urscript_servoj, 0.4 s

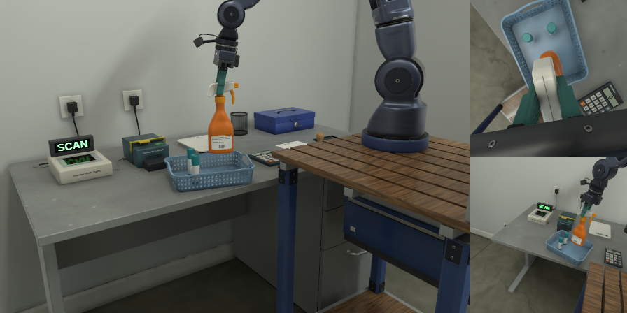R joints -30 11 26 127 -6 33 -7, 457 373 290, 7 16 -98, 92 -39 0, 24. Camera -647 1028 464, 80 -52 -29, -54 -84 -1
servoj([-0.5243, 0.1982, 0.4617, 2.2110, -0.0997, 0.5779, -0.1227])
rq_move(200)

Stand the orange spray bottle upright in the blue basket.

servoj([-0.5826, 0.3081, 0.4068, 2.2544, -0.1977, 0.4381, -0.0379])
rq_move(252)
